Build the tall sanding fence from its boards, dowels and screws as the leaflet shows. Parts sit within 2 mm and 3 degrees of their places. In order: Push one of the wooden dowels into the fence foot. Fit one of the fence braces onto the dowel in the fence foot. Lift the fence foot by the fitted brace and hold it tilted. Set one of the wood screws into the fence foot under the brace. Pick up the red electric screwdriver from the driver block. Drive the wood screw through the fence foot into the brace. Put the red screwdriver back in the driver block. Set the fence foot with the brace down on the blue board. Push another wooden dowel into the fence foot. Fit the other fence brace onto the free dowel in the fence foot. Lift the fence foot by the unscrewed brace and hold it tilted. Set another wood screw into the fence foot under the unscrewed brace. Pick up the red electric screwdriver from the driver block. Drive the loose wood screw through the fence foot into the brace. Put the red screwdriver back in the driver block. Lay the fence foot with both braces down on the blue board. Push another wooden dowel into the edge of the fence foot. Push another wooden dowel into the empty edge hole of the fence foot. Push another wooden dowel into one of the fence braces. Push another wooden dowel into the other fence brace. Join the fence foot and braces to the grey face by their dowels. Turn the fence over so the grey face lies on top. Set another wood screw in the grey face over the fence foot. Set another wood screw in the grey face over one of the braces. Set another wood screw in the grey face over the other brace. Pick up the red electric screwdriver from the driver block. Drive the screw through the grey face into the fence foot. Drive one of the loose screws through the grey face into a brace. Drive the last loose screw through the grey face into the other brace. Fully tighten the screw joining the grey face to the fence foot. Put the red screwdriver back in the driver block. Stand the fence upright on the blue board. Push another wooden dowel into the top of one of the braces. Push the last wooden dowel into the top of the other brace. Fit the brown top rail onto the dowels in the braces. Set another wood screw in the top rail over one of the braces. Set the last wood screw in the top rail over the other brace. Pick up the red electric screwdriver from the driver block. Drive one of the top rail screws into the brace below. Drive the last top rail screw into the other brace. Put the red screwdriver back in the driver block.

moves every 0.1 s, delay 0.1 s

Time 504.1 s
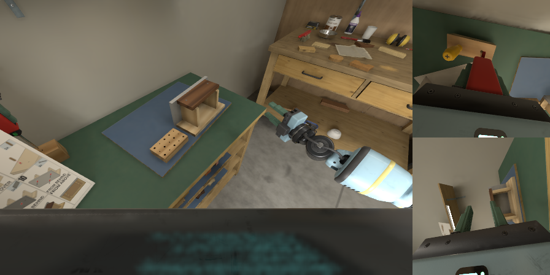C550 R560597367451500587501600501040e630583257 L333591338500600500570500572042e364540268 E500550

hold
hold
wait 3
L501497500
hold
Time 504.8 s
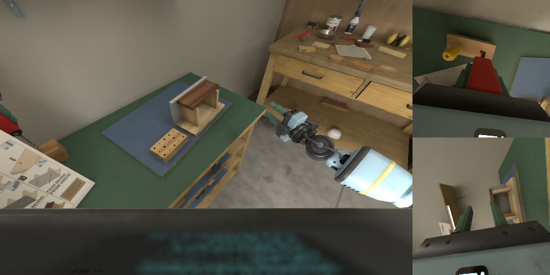C550 R560597367451500587501600501040e630583257 L333591338500600500570500572042e364540268 E500550

hold
hold
L500505500
L500512500
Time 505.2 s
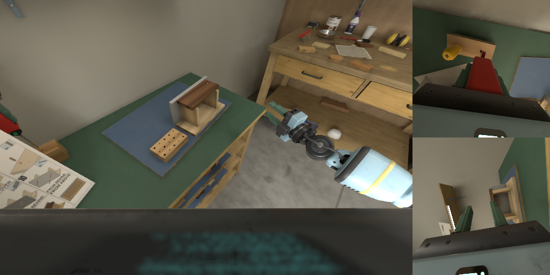C550 R560597367451500587501600501040e630583257 L333590338500600500570500572042e364540268 E500550

L499517500
L500520500500500499500
L500522500
L501523500
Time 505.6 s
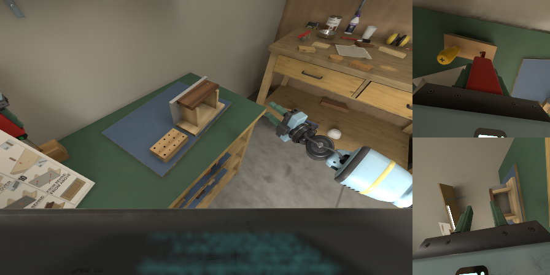C550 R560597367451500587501600501040e630583257 L333597338501600500569500572042e364543268 E500550

L501524500
L502524500500500500522
L502514500
hold
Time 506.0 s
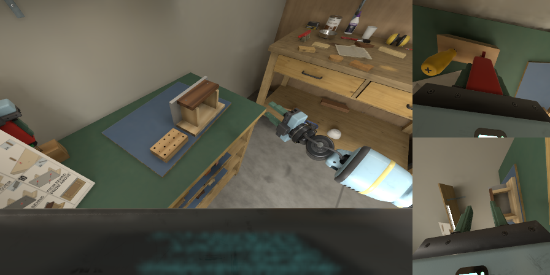C550 R560597367451500587501600501040e630583257 L333608338500600500569500572043e364547269 E500550

hold
hold
L499501500
hold
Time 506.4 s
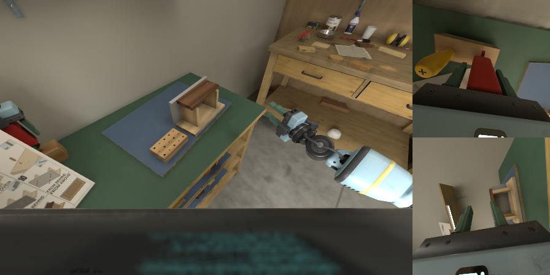C550 R560597367451500587501600501040e630583258 L333609338500600500569500572064e364548269 E500550

L500500500
hold
L500496500
L499476500
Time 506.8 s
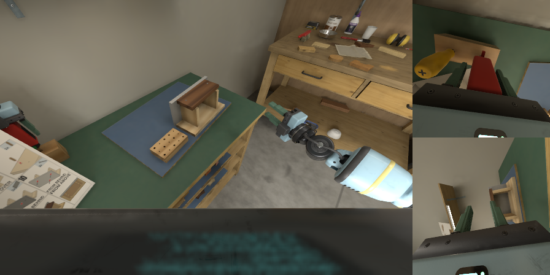C550 R560597367451500587501600501040e630583257 L333609338500600500569500572064e364548269 E500550

L499454500
L500443500e501477502
L500447500
L500467500
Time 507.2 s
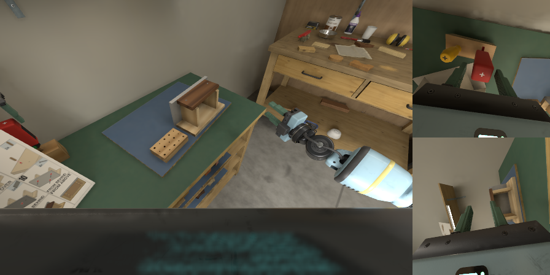C550 R560597368451500587501600501040e630584258 L333590339501600500570500572064e364542269 E500550

hold
hold
hold
L500500500500499500500
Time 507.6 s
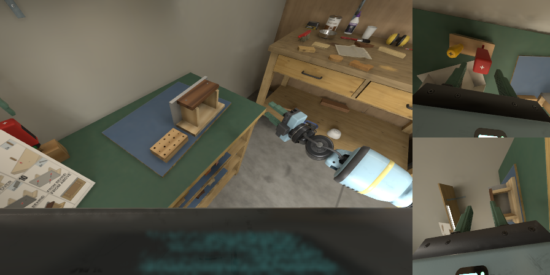C550 R560597368451500587501600501040e630584258 L333585339501600500570500572064e365539270 E500550

hold
hold
hold
hold
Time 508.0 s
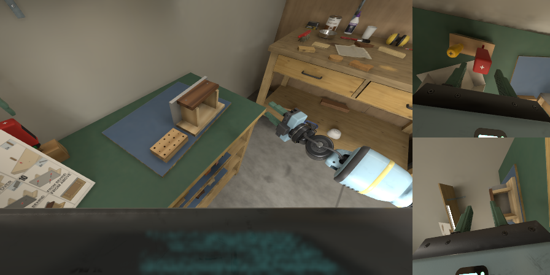C550 R560597368451500587501600501040e630584258 L333585339501600500569500572064e365539270 E500550

hold
hold
hold
hold
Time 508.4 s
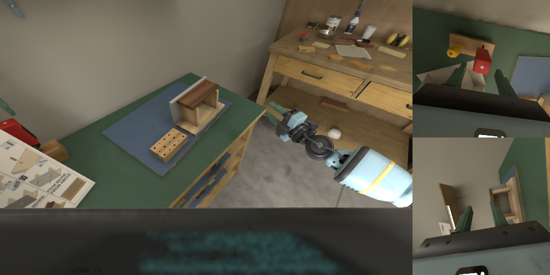C550 R560597368451500587501600501040e630584258 L333585339501600500569500572064e365539270 E500550

hold
hold
hold
hold
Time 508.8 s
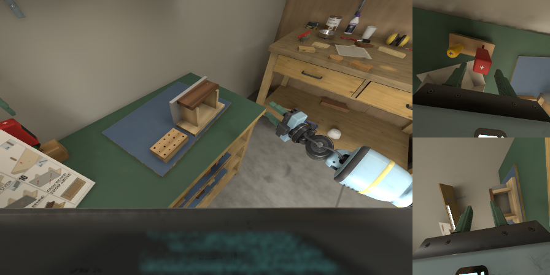C550 R560597368451500587501600501040e630584258 L333585339501600500569500572064e365539270 E500550

done
